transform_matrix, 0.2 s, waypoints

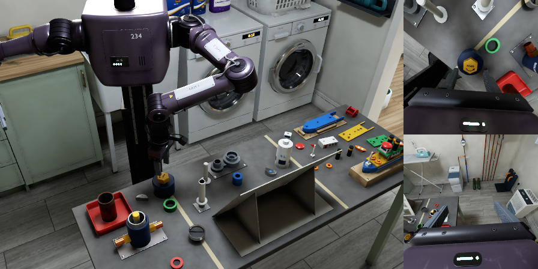R 511 -383 476, 78 35 -52, 41 -91 0, 110. L 324 90 131, 0 0 -100, 89 -46 0, 58. Base. Camera 1372 111 1107, -78 9 -62, 11 99 1
right matrix: 0.475 0.414 0.776 0.511 0.219 -0.910 0.351 -0.383 0.852 0.003 -0.523 0.476; gripper: 0.110
left matrix: 0.457 0.890 0.002 0.324 0.890 -0.457 0.003 0.090 0.004 0.001 -1.000 0.131; gripper: 0.058
base: 0.000 0.000 0.000

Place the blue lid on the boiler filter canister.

right matrix: 0.474 0.414 0.777 0.511 0.219 -0.910 0.351 -0.384 0.853 0.004 -0.522 0.476
left matrix: 0.457 0.889 0.001 0.322 0.889 -0.457 0.003 0.090 0.003 0.000 -1.000 0.128
base: 0.000 0.001 0.000
